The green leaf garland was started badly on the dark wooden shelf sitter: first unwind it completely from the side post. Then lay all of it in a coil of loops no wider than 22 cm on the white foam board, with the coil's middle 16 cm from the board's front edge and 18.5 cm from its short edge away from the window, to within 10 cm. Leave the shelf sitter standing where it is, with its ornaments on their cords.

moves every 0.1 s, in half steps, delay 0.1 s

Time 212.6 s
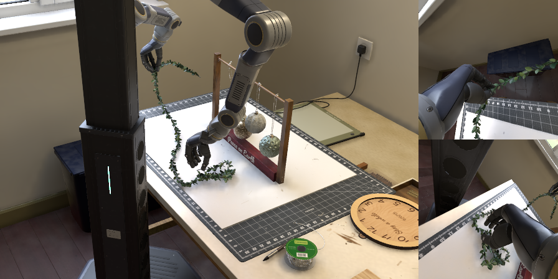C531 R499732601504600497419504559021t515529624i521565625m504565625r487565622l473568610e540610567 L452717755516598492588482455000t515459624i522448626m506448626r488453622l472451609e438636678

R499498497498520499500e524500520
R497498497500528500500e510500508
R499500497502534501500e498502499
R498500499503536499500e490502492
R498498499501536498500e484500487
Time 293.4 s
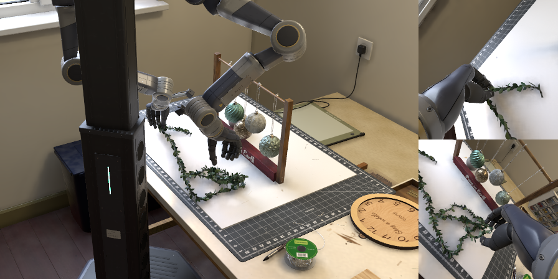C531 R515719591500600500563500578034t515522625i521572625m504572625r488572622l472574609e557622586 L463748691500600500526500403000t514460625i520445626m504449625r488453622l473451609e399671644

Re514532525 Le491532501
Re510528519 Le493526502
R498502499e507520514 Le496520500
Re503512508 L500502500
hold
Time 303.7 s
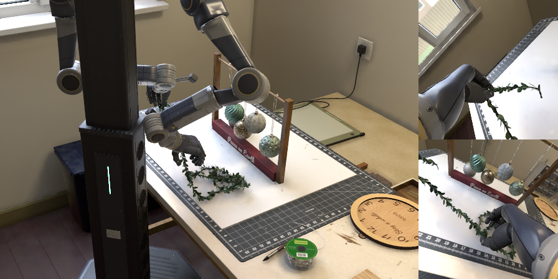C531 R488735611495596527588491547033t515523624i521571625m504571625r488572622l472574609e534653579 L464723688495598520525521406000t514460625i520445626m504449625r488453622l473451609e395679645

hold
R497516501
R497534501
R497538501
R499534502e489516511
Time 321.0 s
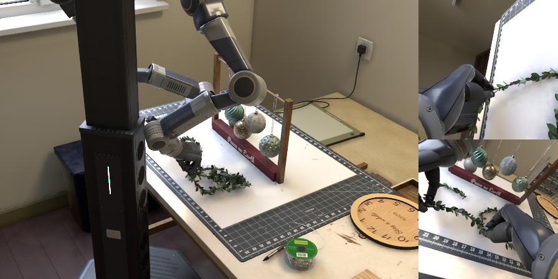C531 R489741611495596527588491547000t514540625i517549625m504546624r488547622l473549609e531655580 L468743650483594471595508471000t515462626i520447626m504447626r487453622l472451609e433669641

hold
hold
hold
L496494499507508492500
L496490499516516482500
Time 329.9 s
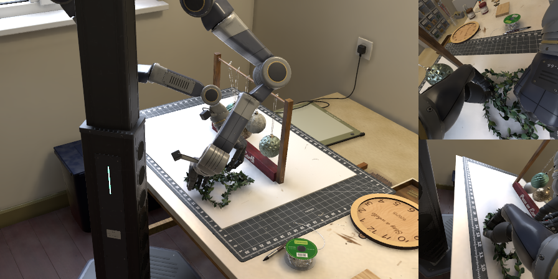C531 R492748595474596508497491600000t514541625i517550625m503546624r488547622l473548609e550655606 L523738608482597481409491540000t516462626i521447626m504448626r487453622l472451609e435668643

Lm500507497
L506494500
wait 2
R489500500
hold
R489500500500496500500 L507494498499504497500
R488500502500494500500 L509496493499508497500
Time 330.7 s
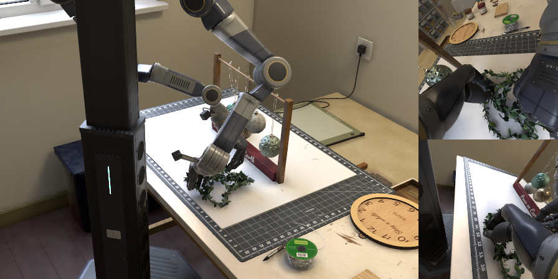C531 R492748594474596508496491600000t514541625i517550625m503546624r488547622l473548609e550655606 L523738607482597481409491541000t516463626i521448626m503449626r487453622l472451609e436667643

R488500502500494500500 L511496487501510498500
R489498500500492500500 L511494487501512498500
R489498500 L511494489501510496500
L509494493500506496500
L506494500499500497500
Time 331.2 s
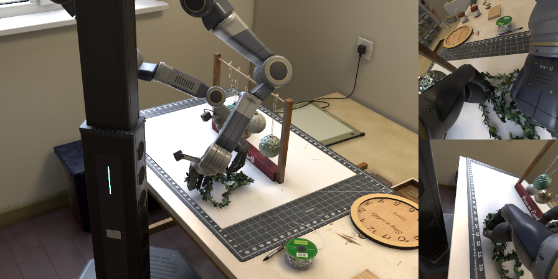C531 R493748595474596507493491599000t514541625i517550625m503546624r488547622l473548609e551655607 L524739605480597483413491548000t516463626i521448626m503449626r487453622l472451609e440665642

R485500500 L505496510501494498500
R487502501 L503498520501486498500
R487502499500498500500 L502498529499480497500
R487500499500500500500 L498500532499476497500
R487500499e495508502 L496500533501474498500
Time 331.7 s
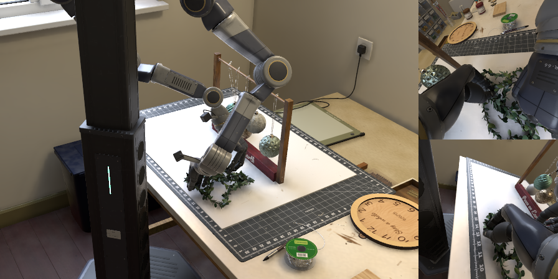C531 R492748595474596507493491599000t514541625i517550625m503546624r488547622l473548609e551655607 L523739607481596482410491542000t516463626i521448626m503449626r487453622l472451609e436667643

R489502500500500500500 L495500530501476498500
L494500526501480498500
L496498520501486498500
L499498513501492498500
L501498509501496498500
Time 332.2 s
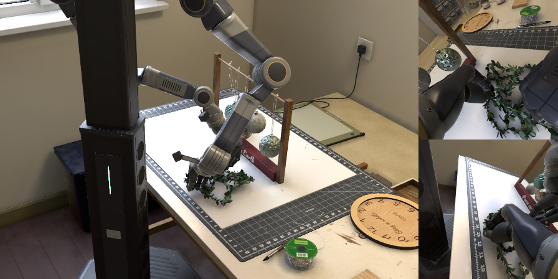C531 R492749595474596507494491599000t514541625i517550625m503546624r488547622l473548609e550656607 L521741615486597478403491522000t516463626i521448626m503449626r487453622l472451609e428672645

hold
R490500498
L504496501
hold
Lt501477491i499512495m501504497r500498500l500498500
Lt500492496i500500499m501494499r500492500l498491501
Lt499508499i500486500m501489499r499482500l499479501
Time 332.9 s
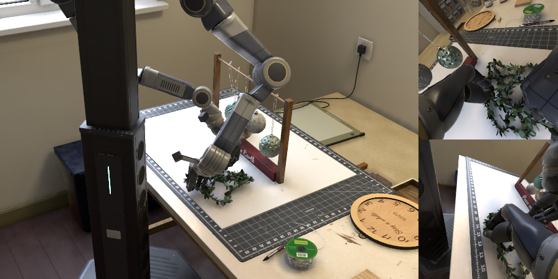C531 R492749595474596507494491599000t514541625i517550625m503546624r488547622l473548609e550656607 L521741615486597478402491520000t516463626i521448626m503449626r487453622l472451609e428672645

Lt499513498i500481500m500483500r500481500l500478500
Lt498513498i500480498m500486500l501485499
Lt498511498i500489498m500489500r501490500l501493499
Lt498507498i500497499l501497499
Lt499504499
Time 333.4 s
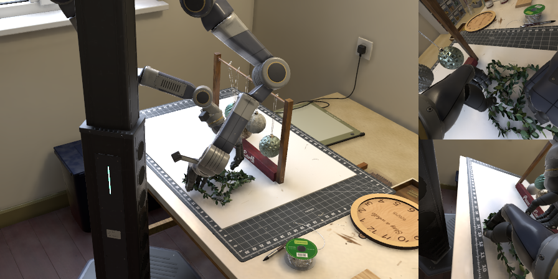C531 R491749594473596507494491599000t514541625i517550625m503546624r488547622l473548609e550656607 L521741616487597478402492520034t515479624i521428625m504431625r487432622l472428610e428672645

Lt499500500
Lt500496501
hold
Li500500501
Lt500497501
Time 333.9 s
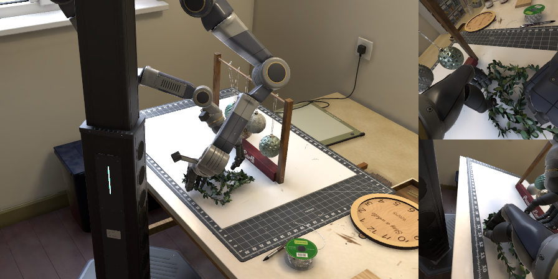C531 R491749595473596507494491599000t514541625i517550625m503546624r488547622l473548609e550656607 L521741616487597478402492520036t515480624i521429625m504428625r488428622l473426609e428672645

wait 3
Lt500499500
hold
L498496499
L496486500t500499499
L494474500
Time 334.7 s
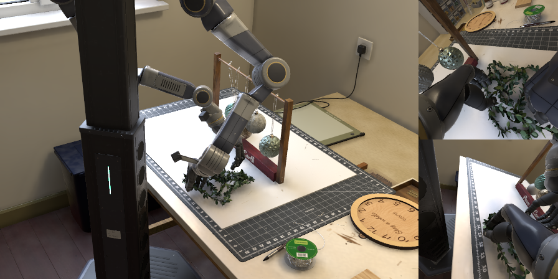C531 R491749595473596507494491599000t514541625i517550625m503546624r488547622l473548609e550656607 L521740615487597478402491520034t515478625i521429626m504428625r488428622l473426609e428672645

L494468500
L494466500
L491458501
L488452502
L488452502t498499500
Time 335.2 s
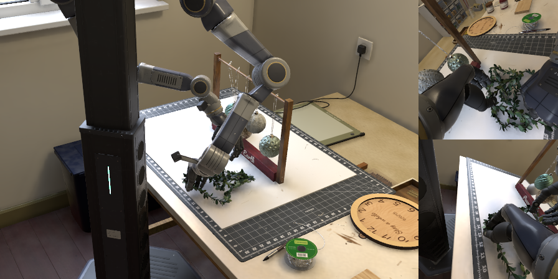C531 R491749595473596507494491599000t514541625i517550625m503546624r488547622l473548609e550656607 L520730615487597478402492520035t516478624i521429626m504428625r488428622l473426609e425673645

L490458503
L495474502
hold
Lt500501500
Lt501501500
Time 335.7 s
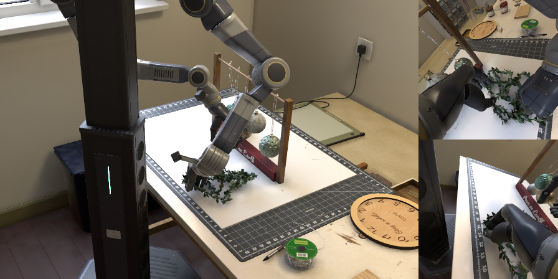C531 R491749595473596507494491599000t514541625i517550625m503546624r488547622l473548609e550656607 L518723616487597478402492520034t514477624i521429626m504428625r488428622l473426609e423674646

hold
hold
hold
hold
hold
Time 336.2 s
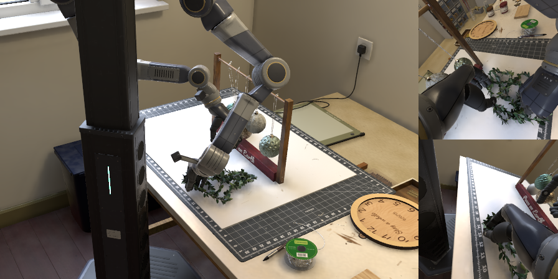C531 R491749595473596507494491599000t514541625i517550625m503546624r488547622l473548609e550656607 L518723616487597478402492520035t515478624i521429626m504428625r488428622l473426609e423674646

hold
hold
hold
hold
hold
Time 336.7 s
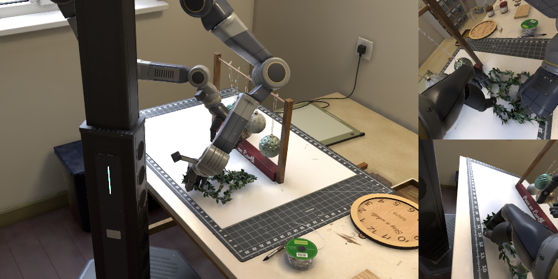C531 R491749595473596507494491599000t514541625i517550625m503546624r488547622l473548609e550656607 L518723616487597478402492520035t515478624i521429626m504428625r488428622l473426609e423674646

hold
R499500502 L482496525504502495500
R501500503500502500500 L468492550509504493500
R500498504500506500500 L461490560509504493500
R502498507501510498500 L461488560510504491500
R503500508501512498500 L461490560510504491500
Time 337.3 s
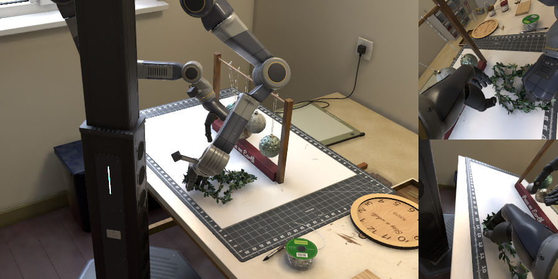C531 R491749595473596507496491600000t514541625i517550625m503546624r488547622l473548609e550656607 L513722625491598483403495522035t515478624i521429626m504428625r488428622l473426609e416677647

R503500510501514498500 L461492560510506491500
R502500512501516498500 L465492555509506493500
R501500513498518499500 L471492547509504495500
R502500518499520497500e495500491 L483496528
R502500518501522498500 L493498508503500499500
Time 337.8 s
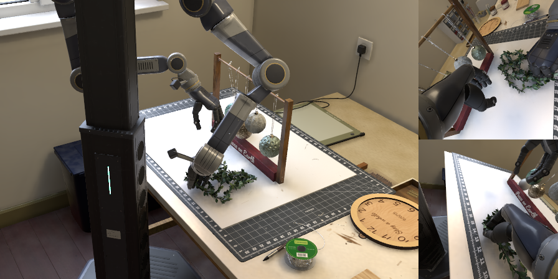C531 R492749598476596511508491599000t514541625i517550625m503546624r488547622l473548609e549655603 L505720640498600491403500526035t515478624i521429626m504428625r488428622l473426609e404679648

R500500517501522498500
R499500519499522497500
R496500520499522497500
R497500518501522498500
R497502518501520498500
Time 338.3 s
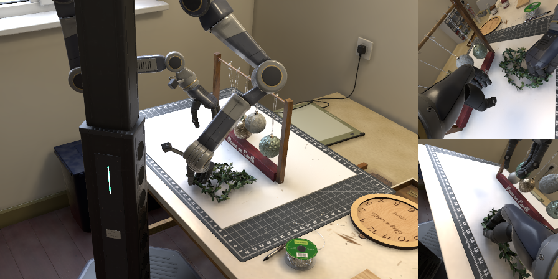C531 R493749604481597515530491595000t514541625i517550625m503546624r488547622l473548609e547655599 L503719642499600493403500526035t515478624i521429626m504428625r488428622l473426609e403679648

R495500517498518499500e492504493
R496500516498518499500e493504495
R499500514501516498500
R497500512501512498500
R496500509498510499500
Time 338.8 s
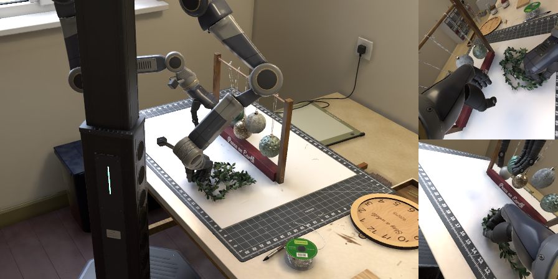C531 R493749609485597518547491588000t514541625i517550625m503546624r488547622l473548609e545655595 L503719642499600493403500526035t515478624i521429626m504428625r488428622l473426609e403679648

R495500507498506499500
R497498503501504498500
hold
R499500502
hold
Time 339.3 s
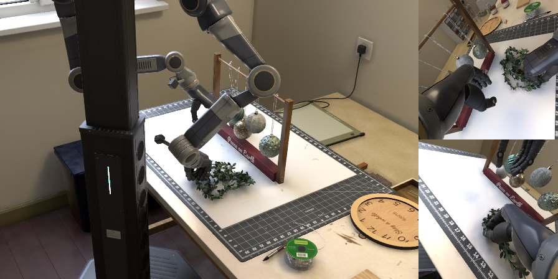C531 R493749610487597518552491585000t514541625i517550625m503546624r488547622l473548609e543656594 L503719642499600493403500526035t515478624i521429626m504428625r488428622l473426609e403679648

R498500499
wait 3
Rt503520492i502488495m501498498r499501500l499502500
Rt502506497i503497499m500507501r499508500l498508501
Rt502490499i503512500m500516501r499518501l498519501
Rt501483500i502520501m500518501r500519500l500521500
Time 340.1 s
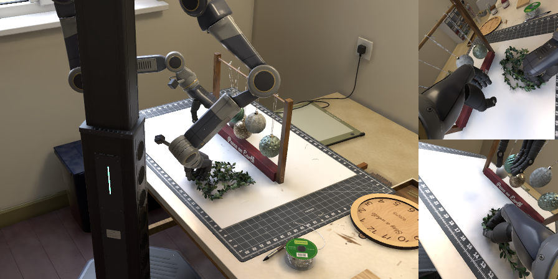C531 R493749610487597518552491585000t514540625i518549625m504548624r487549622l472551610e543656594 L503719642499600493403500526035t515478624i521429626m504428625r488428622l473426609e403679648

Rt501483500i501518500m500517500r501513500l501514499
Ri501513500m500511500r501509499l501507499
Rt500496500i501505500l501504499
hold
hold
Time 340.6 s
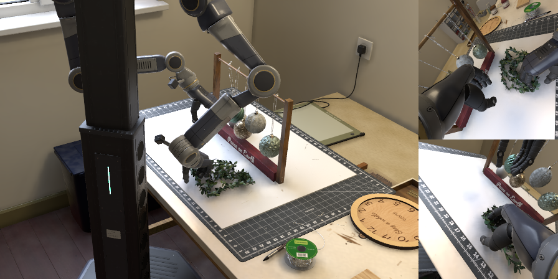C531 R493749610487597518552491585030t515524624i521569625m504569625r488569622l472571609e543656594 L503719642499600493403500526035t515478624i521429626m504428625r488428622l473426609e403679648

hold
hold
hold
hold
hold
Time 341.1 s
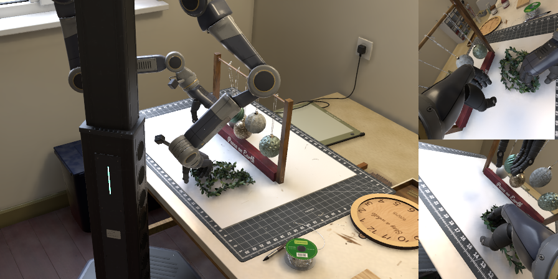C531 R493749610487597518552491585032t515523624i521571626m504570625r488571621l472573609e543656594 L503719642499600493403500526035t515478624i521429626m504428625r488428622l473426609e403679648

hold
hold
hold
hold
hold
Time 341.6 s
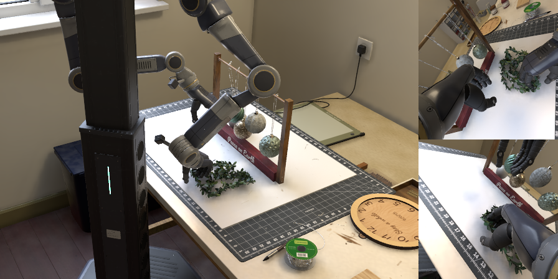C531 R493749610487597518552491585032t515523624i521571626m504570625r488571621l472573609e543656594 L503719642499600493403500526035t515478624i521429626m504428625r488428622l473426609e403679648

hold
R498486499
R501472498
R501466496
R501462496e518484503
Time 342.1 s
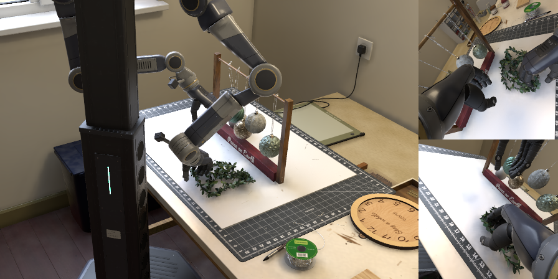C531 R493746610487597518552491585032t515523624i521571626m504570625r488571621l472573609e545654593 L503719642499600493403500526035t515478624i521429626m504428625r488428622l473426609e403679648

R500454496e522482504
R502446494e523476501 L497500501
R503446493e522474498
R503454493e518476498
R500472496
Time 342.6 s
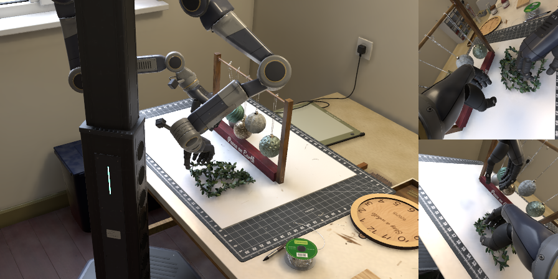C531 R494733609487597518552491585032t515523624i521571626m504570625r488571621l472573609e551648593 L503719642499600493403500526035t515478624i521429626m504428625r488428622l473426609e403679648

hold
L498500499
hold
hold
hold
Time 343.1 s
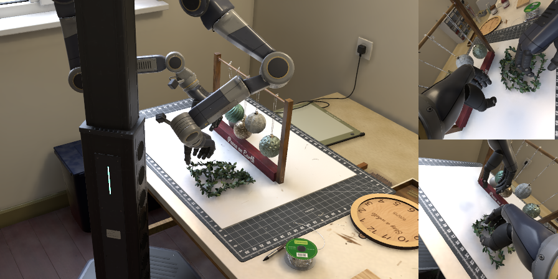C531 R494730608487597518552491585032t515523624i521571626m504570625r488571621l472573609e552646593 L503719642499600493403500526035t515478624i521429626m504428625r488428622l473426609e403679648

R517490485494498498500
R536480469490494494500e526472510
R548476459488492491500e531478531
R556476457487490489500e531482540
R559480459489488489500e527488547
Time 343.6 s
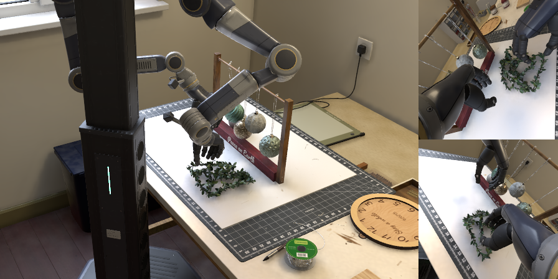C531 R503726601491599511547495588032t515523624i521571626m504570625r488571621l472573609e556642596 L503719642499600493403500526035t515478624i521429626m504428625r488428622l473426609e403679648

R562488458491488490500e522488541
R564494458492488493500e518486535
R562496462492486493500e512496539
R554496467494488493500e509498532
R539498477496492494500
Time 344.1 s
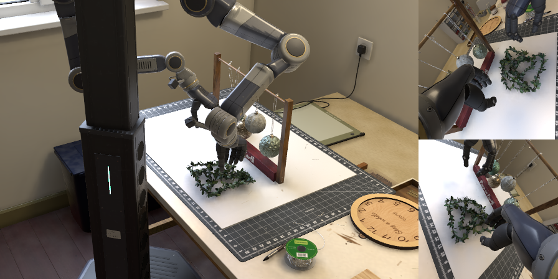C531 R519723590497600502537499593032t515523624i521571626m504570625r488571621l472573609e562639608 L503719642499600493403500526035t515478624i521429626m504428625r488428622l473426609e403679648

R520498487497496497500
hold
hold
hold
R465506508503508499500t500505500i500495500m500496500r500496500l500495500
R431510516506516496500i500494500m500495500r500495500e472532461
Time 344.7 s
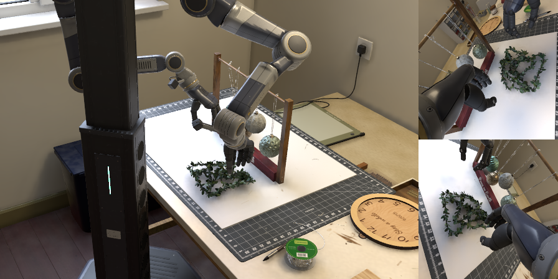C531 R525723587500600500533500594032t515523624i521571626m504570625r488571621l472573609e563638609 L503719642499600493403500526035t515478624i521429626m504428625r488428622l473426609e403679648

R413512519508520497500t500505500i500494500l500495500e459544452
R408514522508522497500t500504500i500493500m500495500r500495500l500495500e450548448
R408518526508524497500t500504500i500494500m500495500r500495500l500495500e439550448
R412524527506524496500t500504500i500493499m500495500r500495500l500495500e432538437
R419532530506526496500t500504500m500495500r500495500l500495500e425528428
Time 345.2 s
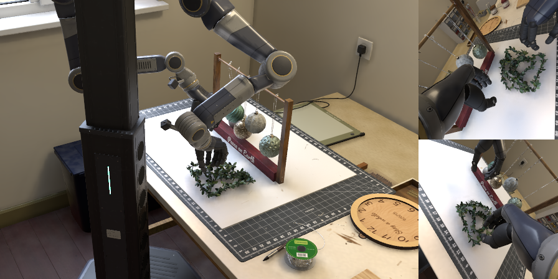C531 R503727593503600507551493586017t515530624i521561626m504563625r488564622l472565609e551650596 L503719642499600493403500526035t515478624i521429626m504428625r488428622l473426609e403679648

R430540530506526496500t500504500i500497500m500495500r500495500l500496500e420522430
R445544525506520496500t500504500l500496500e428522452
R462546519503514497500t500501500i500501500m501500500e442526479
R480548512502508501500t500506499i500496499m500498500e462522498
R494546504t500502500i500499500m500499500e476518506
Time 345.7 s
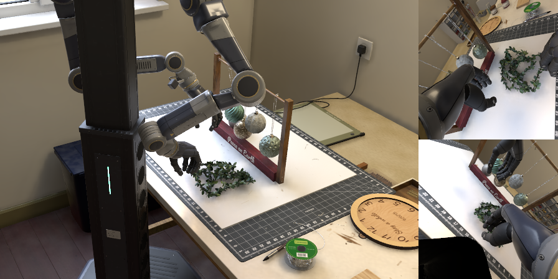C531 R486738600510599510567486573007t515535624i521557626m504557625r488557622l472559609e531657582 L503719642499600493403500526035t515478624i521429626m504428625r488428622l473426609e403679648

R499546502t500506498i500496499m500498499e482516508
R504542501t500499500i500501500m501500500e486514507
R509526506m500501500
R516510508m500501501
R519504512
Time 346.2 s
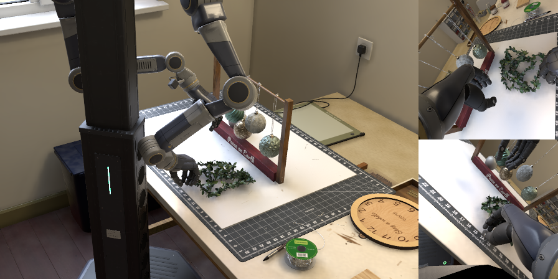C531 R486749601509599511568486572001t515539623i521554625m504556625r488557621l472559609e527661584 L503719642499600493403500526035t515478624i521429626m504428625r488428622l473426609e403679648

R519502512
R519500512
R517498511
R510498506
hold
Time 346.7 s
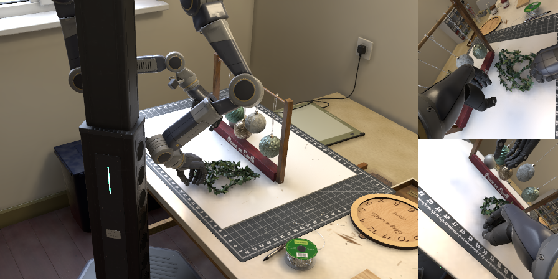C531 R492750604509599510568486572004t515537624i521556625m504557626r488557621l472559609e531659585 L503719642499600493403500526035t515478624i521429626m504428625r488428622l473426609e403679648

hold
hold
hold
hold
hold
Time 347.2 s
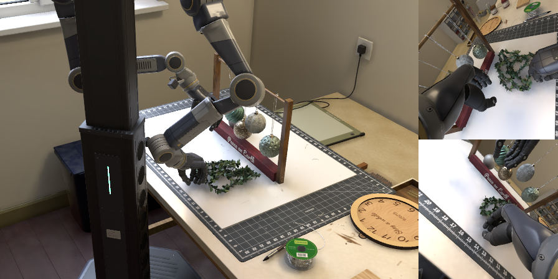C531 R493750605509599511568486572004t515537624i521556625m504557626r488557621l472559609e532659585 L503719642499600493403500526035t515478624i521429626m504428625r488428622l473426609e403679648

hold
hold
hold
R485492490
R474480479e486502492
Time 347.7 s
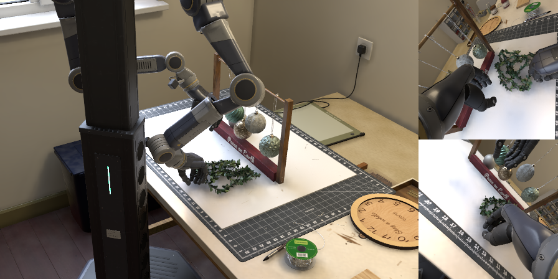C531 R493750605509599511568486572004t515537624i521556625m504557626r488557621l472559609e532659585 L503719642499600493403500526035t515478624i521429626m504428625r488428622l473426609e403679648

R482462476e499492491
R496444477t500495501i500506501m500505500r500505500l500505500e518480488
R514434475498500499500t500487500i500514500m500513499r500509500l500511500e535468488
R530434473497500501500t500487500r500509500e546460492
R551444469497500503500i500509500m500509500r500510500l500510500e558450501
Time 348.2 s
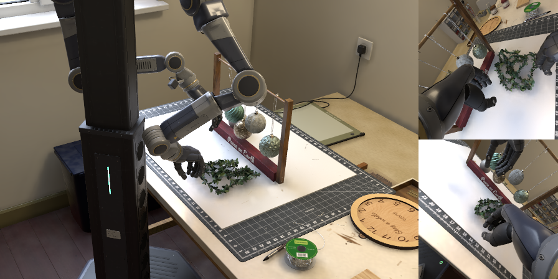C531 R491738599509599510568487572014t515533624i521561626m504561625r488561621l472563609e534655582 L503719642499600493403500526035t515478624i521429626m504428625r488428622l473426609e403679648

R569454463496500505500e567442509
R576462459493500506500e569440516
R579466458493498506500e564442528
R579466458493498506500e559462551
R576468459493500506500e551484572
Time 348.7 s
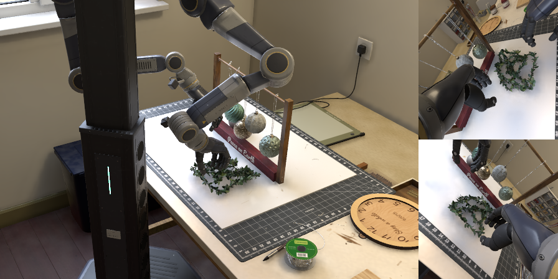C531 R509726588504600505568494573032t515523624i521570626m504570625r488571621l472573609e552639585 L503719642499600493403500526035t515478624i521429626m504428625r488428622l473426609e403679648

R565474466494500504500e536500572
R549480474495500502500e521500549
R525490486497500501500
R506496496
hold
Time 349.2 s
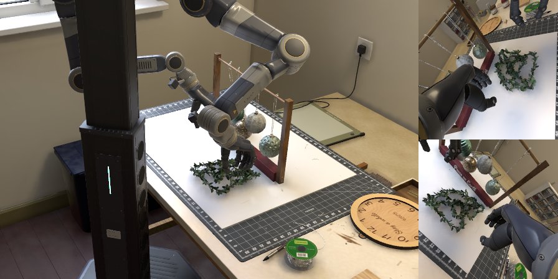C531 R525719580499600500567500574032t515523624i521570626m504570625r488571621l472573609e561637600 L503720642499600493403500526035t515478624i521429626m504428625r488428622l473426609e403679648

hold
hold
hold
R491512505502514501500t500492500i500508500m500508500r500508500l501508500
R485526511504528501500t500485500i500515500m500515500r500514500l500515500
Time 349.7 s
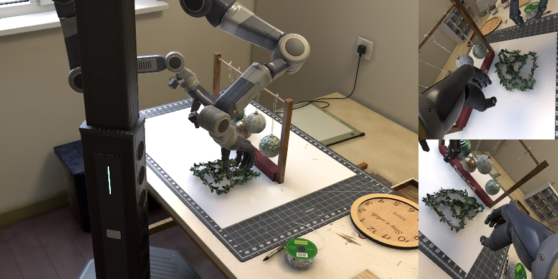C531 R525720580500600500568500573032t515523624i521570626m504570625r488571621l472573609e561637600 L503719642499600493403500526035t515478624i521429626m504428625r488428622l473426609e403679648

R482532512506534502500r500513500
R482530512506536502500e483512478
R482530512505534504500e482514480
R482530512505534504500e481512477
R482530512504534501500e479512477
